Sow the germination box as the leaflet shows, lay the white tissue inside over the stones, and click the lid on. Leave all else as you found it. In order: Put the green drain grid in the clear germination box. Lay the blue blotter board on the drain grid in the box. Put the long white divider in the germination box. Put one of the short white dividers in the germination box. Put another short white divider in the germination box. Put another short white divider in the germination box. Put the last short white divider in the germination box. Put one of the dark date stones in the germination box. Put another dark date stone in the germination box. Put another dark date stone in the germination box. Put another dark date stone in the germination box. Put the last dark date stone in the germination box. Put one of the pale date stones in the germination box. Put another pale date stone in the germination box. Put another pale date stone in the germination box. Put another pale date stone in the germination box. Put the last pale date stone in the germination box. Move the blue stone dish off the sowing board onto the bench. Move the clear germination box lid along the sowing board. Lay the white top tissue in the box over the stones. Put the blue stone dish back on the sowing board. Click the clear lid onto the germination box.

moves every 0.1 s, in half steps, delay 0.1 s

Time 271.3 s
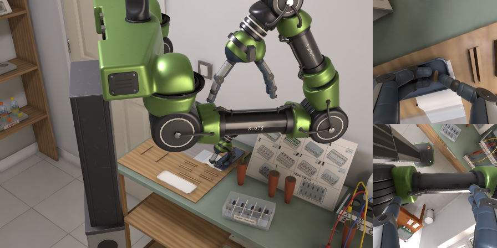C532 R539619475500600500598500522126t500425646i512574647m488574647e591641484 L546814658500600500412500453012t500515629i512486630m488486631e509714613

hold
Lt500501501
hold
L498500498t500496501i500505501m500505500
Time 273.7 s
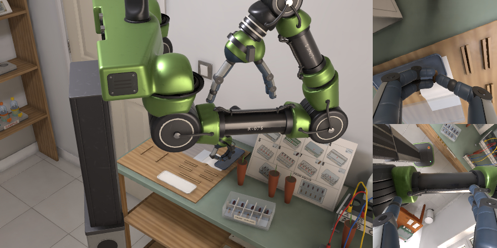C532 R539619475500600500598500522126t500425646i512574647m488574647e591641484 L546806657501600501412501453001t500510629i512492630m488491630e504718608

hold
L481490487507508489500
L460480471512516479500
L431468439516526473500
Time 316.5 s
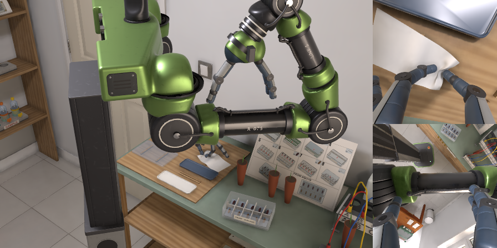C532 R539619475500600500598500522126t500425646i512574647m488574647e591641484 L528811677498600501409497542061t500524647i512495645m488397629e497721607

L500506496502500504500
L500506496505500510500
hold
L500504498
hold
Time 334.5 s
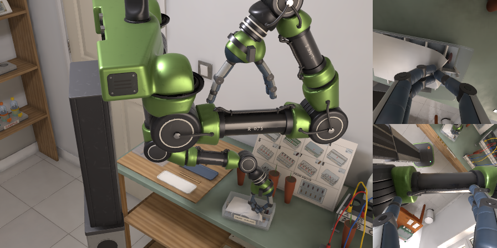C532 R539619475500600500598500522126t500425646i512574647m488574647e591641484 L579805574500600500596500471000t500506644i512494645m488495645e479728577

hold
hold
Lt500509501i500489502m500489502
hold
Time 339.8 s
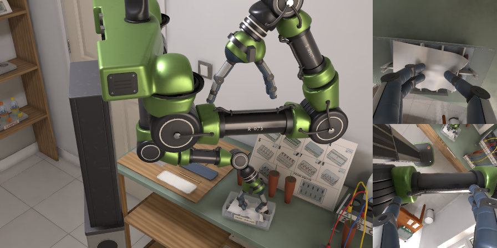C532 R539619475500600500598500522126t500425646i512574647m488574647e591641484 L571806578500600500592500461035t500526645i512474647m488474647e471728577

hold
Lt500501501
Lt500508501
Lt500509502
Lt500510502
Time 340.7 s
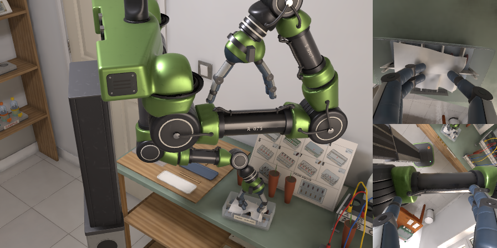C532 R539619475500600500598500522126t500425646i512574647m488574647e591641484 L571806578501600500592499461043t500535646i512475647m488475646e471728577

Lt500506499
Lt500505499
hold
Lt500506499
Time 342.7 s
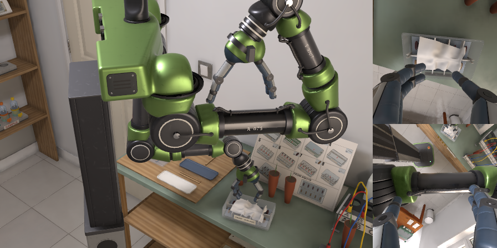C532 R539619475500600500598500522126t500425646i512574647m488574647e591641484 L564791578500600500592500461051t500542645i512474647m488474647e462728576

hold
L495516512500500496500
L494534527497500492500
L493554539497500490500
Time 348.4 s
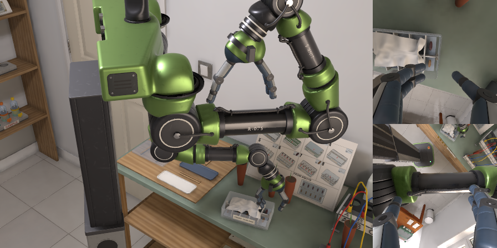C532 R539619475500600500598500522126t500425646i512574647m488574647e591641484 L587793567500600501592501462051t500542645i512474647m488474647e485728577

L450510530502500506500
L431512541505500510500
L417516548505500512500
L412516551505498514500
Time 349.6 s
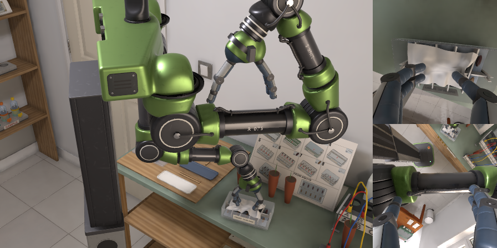C532 R539619475500600500598500522126t500425646i512574647m488574647e591641484 L565805581489599505592512463051t500542645i512474647m488474647e470728577

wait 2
Lt500501500
hold
Lt500502501
L498502500
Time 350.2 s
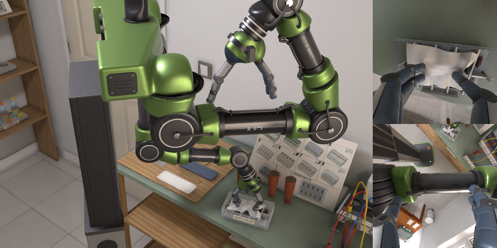C532 R539619475500600500598500522126t500425646i512574647m488574647e591641484 L565805581490599505592511463050t500542645i512474647m488474647e470728577

L500500498
L502500498
L504502496t500503500
L504502498t500502500
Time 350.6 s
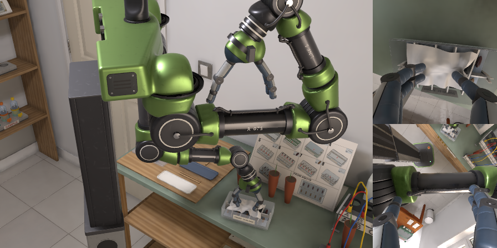C532 R539619475500600500598500522126t500425646i512574647m488574647e591641484 L565805581490599505592511463051t500542646i512474647m488474647e470728577

L502502498t500501500
Lt500500499
hold
hold
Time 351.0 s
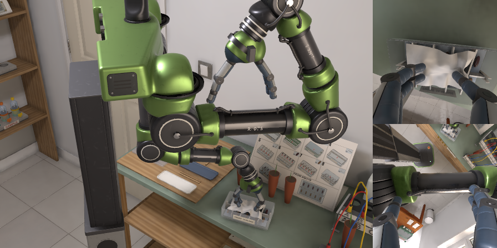C532 R539619475500600500598500522126t500425646i512574647m488574647e591641484 L566805580490599505592511463051t500542646i512474647m488474647e471728577

L496490500
L496480500
L498472500t500500501
L498470500
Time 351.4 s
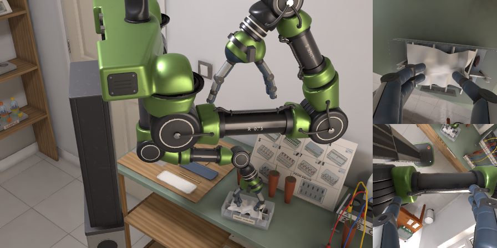C532 R539619475500600500598500522126t500425646i512574647m488574647e591641484 L566804580489599505592512463051t500542645i512474647m488474647e471728577

L500478498
hold
hold
L498498500
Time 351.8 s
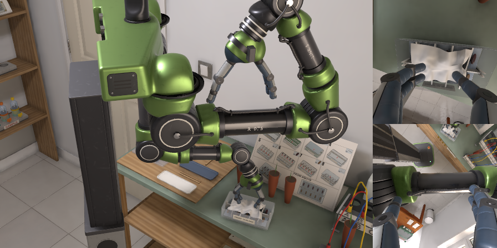C532 R539619475500600500598500522126t500425646i512574647m488574647e591641484 L566800580489599505592512463051t500542646i512474647m488474647e470728577

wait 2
L510498497498500498500t500492500i500505500m500505500
L521498492498500494500t500488500
L531496490497500492500t500488500i500505500m500505500
L533496489497500490500t500488500i500504500m500504500
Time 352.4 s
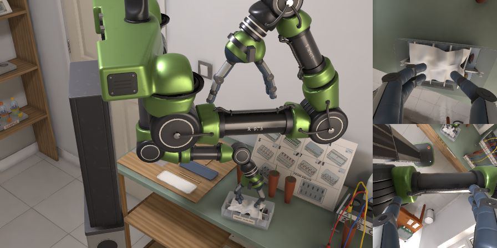C532 R539619475500600500598500522126t500425646i512574647m488574647e591641484 L567800580490599504592511463043t500537646i512477647m488477647e471728577

L535496489497500490500t500487500i500503500m500503500
L535496489495500490500t500497499m500503499
L535496487495500490500t500495498i500506499m500506499
L533498487495500490500t500498499i500501500m500501500
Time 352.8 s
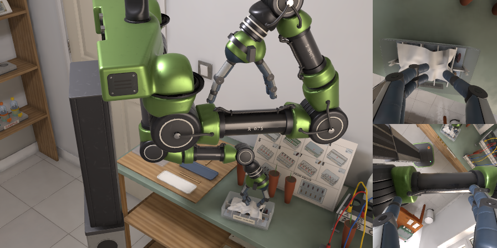C532 R539619475500600500598500522126t500425646i512574647m488574647e591641484 L574799578496600502593505463025t500524646i512481646m488481646e475728577

L527506490t500494499i500502499m500502500
L518512495498500494500t500492499i500503499m500503499
L510510497t500502500i500499500m500499500
Lt500499500i500501500m500501500
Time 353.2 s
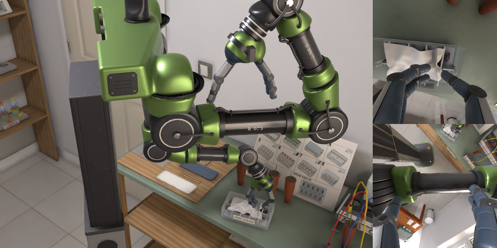C532 R539619475500600500598500522126t500425646i512574647m488574647e591641484 L579800576499600500593501463018t500519644i512484646m488484646e478728578

Lt500502501i500497501m500497501
hold
hold
L498506500
L498512500m500499500
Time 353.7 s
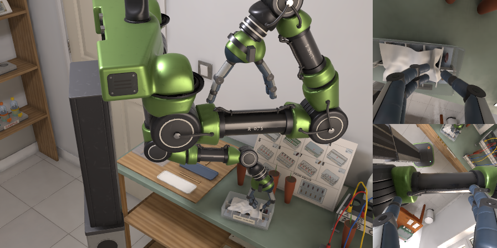C532 R539619475500600500598500522126t500425646i512574647m488574647e591641484 L579801576500600500593500463020t500520645i512482646m488482646e478728578

L498518502
L498518502
L498518502
L500516500
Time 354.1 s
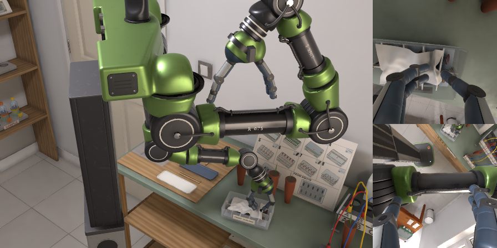C532 R539619475500600500598500522126t500425646i512574647m488574647e591641484 L579804576500600500593500463021t500520645i512482646m488482646e479728578

L498512500
hold
hold
hold
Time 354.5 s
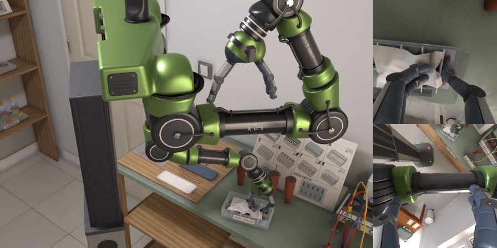C532 R539619475500600500598500522126t500425646i512574647m488574647e591641484 L579806576500600500593500462021t500520645i512482646m488482646e479728578

Lt500498500i500503500m500504500
Lt500494501i500506500m500506500
hold
Lt500494500i500506499m500506499
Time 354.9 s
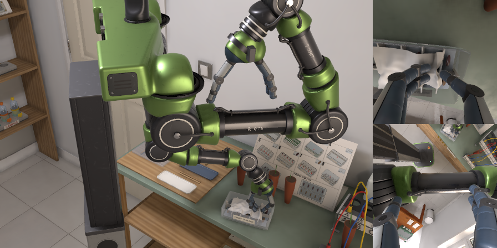C532 R539619475500600500598500522126t500425646i512574647m488574647e591641484 L579806576500600500593500463014t500517646i512485647m488485647e479728578

Lt500492499i500507498m500507498
Lt500491498i500507498m500507498
Li500506498m500507498
Lt500495498i500504499m500504499
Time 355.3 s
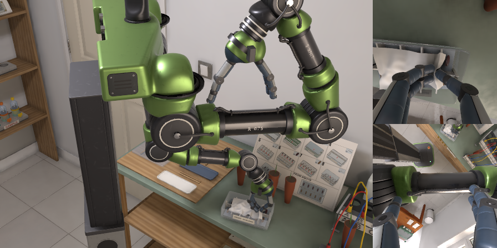C532 R539619475500600500598500522126t500425646i512574647m488574647e591641484 L579806576500600500593500463000t500508645i512492645m488492645e479728578

Lt500496499
Lt500498500
Lt500499500
hold
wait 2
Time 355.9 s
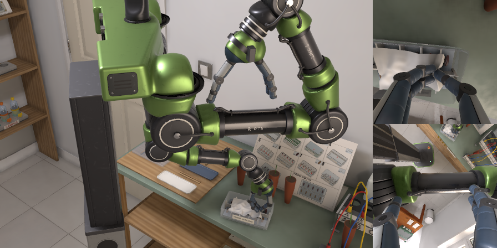C532 R539619475500600500598500522126t500425646i512574647m488574647e591641484 L579806576500600500593500463000t500507645i512494645m488494645e479728578

hold
L498490500
L498482500
L496474500
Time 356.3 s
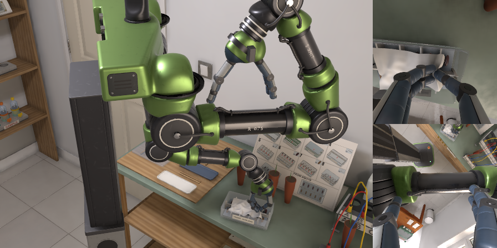C532 R539619475500600500598500522126t500425646i512574647m488574647e591641484 L579806576500600500593500463000t500507645i512494645m488494645e479728578

L494468498
L492466499
L494468496
L494478498
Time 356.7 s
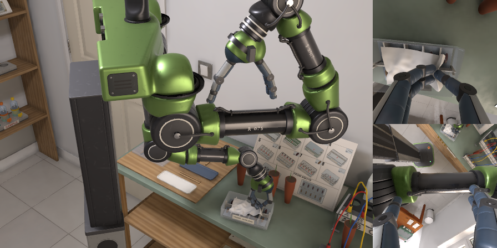C532 R539619475500600500598500522126t500425646i512574647m488574647e591641484 L579801576500600500593500463000t500507645i512494645m488494645e477728578

hold
hold
hold
hold
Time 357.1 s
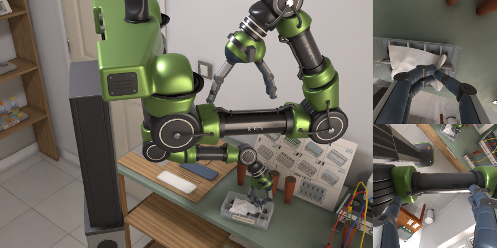C532 R539619475500600500598500522126t500425646i512574647m488574647e591641484 L578798576500600500593500463000t500507645i512494645m488494645e477728578

L486484503
L473468508
L457450513
L447440516
L439434519
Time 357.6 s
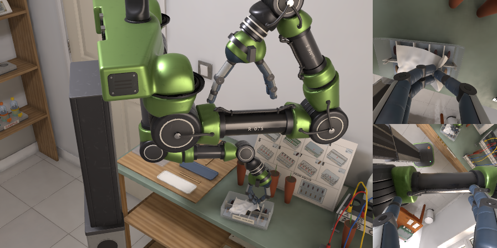C532 R539619475500600500598500522126t500425646i512574647m488574647e591641484 L575794577500600500593500463000t500507645i512494645m488494645e473728577

L435432521
L434430523
L432432525
L428438528
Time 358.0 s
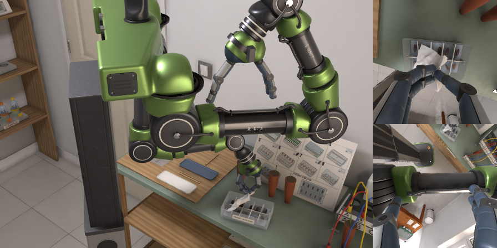C532 R539619475500600500598500522126t500425646i512574647m488574647e591641484 L565783581501600500593499463000t500507645i512494645m488494645e463728576

L422446530
L418458532
L418468532
L426478530
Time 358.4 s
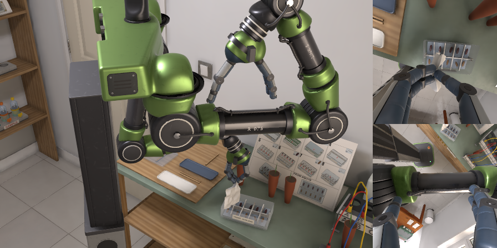C532 R539619475500600500598500522126t500425646i512574647m488574647e591641484 L553774586501600500593499463000t500507645i512494645m488494645e452726572

L438484523
L461492515
L479496508
hold
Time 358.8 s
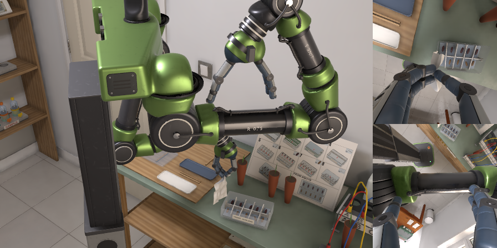C532 R539619475500600500598500522126t500425646i512574647m488574647e591641484 L542771590500600500593500463000t500507645i512494645m488494645e445723566

hold
hold
hold
L514508495
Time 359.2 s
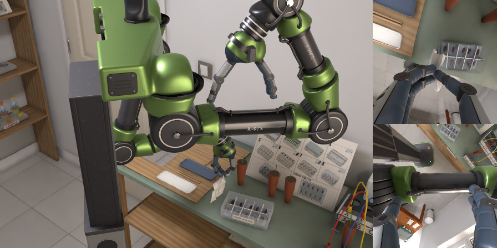C532 R539619475500600500598500522126t500425646i512574647m488574647e591641484 L542771590500600500593500463000t500507645i512494645m488494645e445723566

L527518490
L543528485
L551532480
L555534480
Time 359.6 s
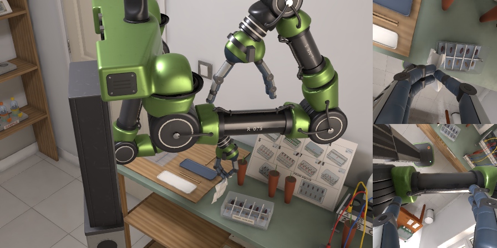C532 R539619475500600500598500522126t500425646i512574647m488574647e591641484 L546774588500600500593500462000t500507645i512494645m488494645e449725570

L554532478
L552532478
L552532478
L552532478
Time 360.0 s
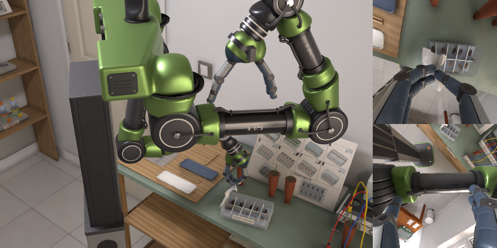C532 R539619475500600500598500522126t500425646i512574647m488574647e591641484 L555779585500600500593500463000t500507645i512494645m488494645e454726573

L552534478
L550536478
L548540478
L545542481
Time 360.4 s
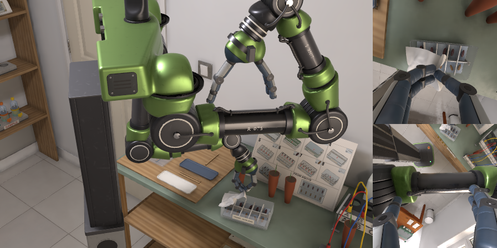C532 R539619475500600500598500522126t500425646i512574647m488574647e591641484 L564785582500600500593500463000t500507645i512494645m488494645e462728576

L541546481
L537546485
L533546485
L527546488
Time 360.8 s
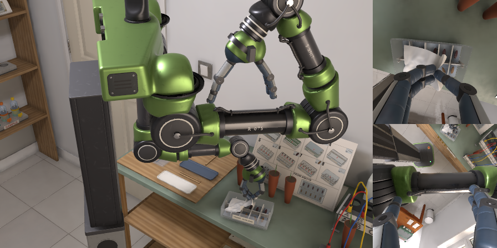C532 R539619475500600500598500522126t500425646i512574647m488574647e591641484 L572794578500600500593500463000t500507645i512494645m488494645e471728577

L525546490
L519544492
L515540493
L508526495
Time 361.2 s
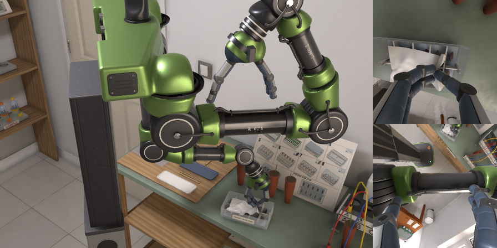C532 R539619475500600500598500522126t500425646i512574647m488574647e591641484 L576800577500600500593500463000t500507645i512494645m488494645e475728577

hold
L500502498
hold
hold
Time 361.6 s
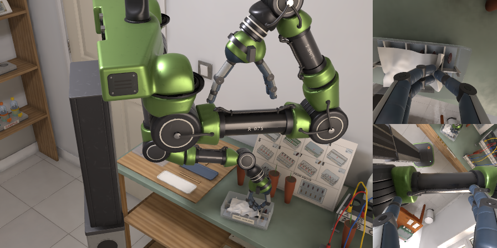C532 R539619475500600500598500522126t500425646i512574647m488574647e591641484 L577804576500600500593500463000t500507645i512494645m488494645e476728578

hold
L502500502
L506500504
L510500505
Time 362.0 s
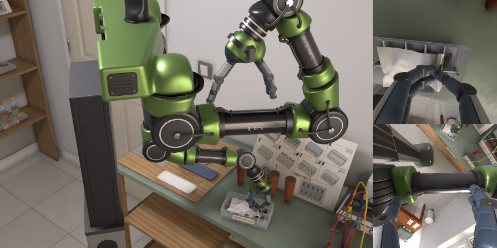C532 R539619475500600500598500522126t500425646i512574647m488574647e591641484 L577804576500600500593500463000t500507645i512494645m488494645e477728578

L510500505
L506504504
L502508502
hold
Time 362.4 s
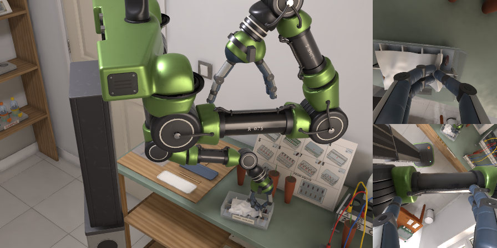C532 R539619475500600500598500522126t500425646i512574647m488574647e591641484 L579805577500600500593500463000t500507645i512494645m488494645e479728578

hold
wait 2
Lt500505499i500494501m500494501
hold
Lt500506500i500494501m500494501
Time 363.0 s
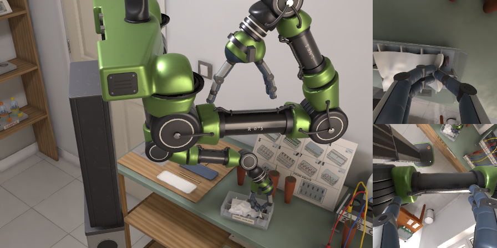C532 R539619475500600500598500522126t500425646i512574647m488574647e591641484 L579805577500600500593500463000t500507645i512493645m488493645e479728578

Lt500508501i500494501m500494501
Lt500509501i500494501m500493501
Li500494501
hold
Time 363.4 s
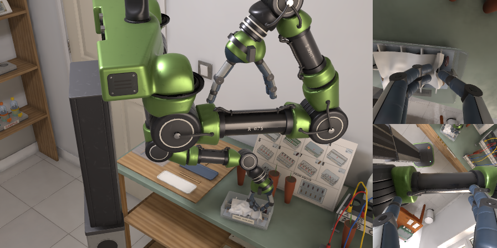C532 R539619475500600500598500522126t500425646i512574647m488574647e591641484 L579805577500600500593500463013t500516645i512486646m488486646e479728578

Li500498500
hold
hold
L498480500
L502462498
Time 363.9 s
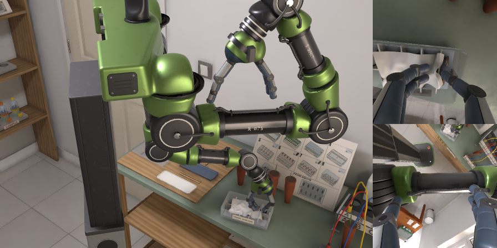C532 R539619475500600500598500522126t500425646i512574647m488574647e591641484 L579805577500600500593500463021t500520645i512482647m488482647e479728578

L513448485
L526448470
L535460459
L539472457
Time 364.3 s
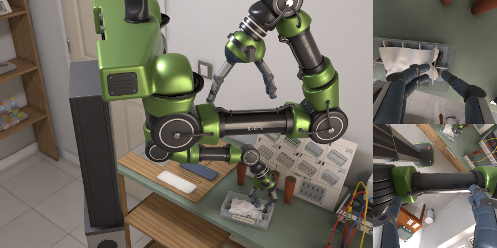C532 R539619475500600500598500522126t500425646i512574647m488574647e591641484 L583797573500600500593500462021t500520645i512482647m488482647e481728578

L528486468
hold
hold
hold
